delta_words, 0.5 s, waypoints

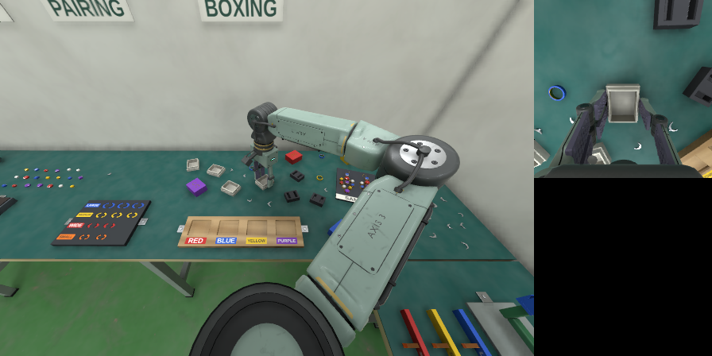R -9 481 477, 1 100 -1, 65 -1 -76, 47. Base. Head 0 45. Camera 506, 0 71 71, 100 0 0

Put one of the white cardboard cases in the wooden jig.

R left 4 up 54 near 37 cw 8 close 2 B501500500
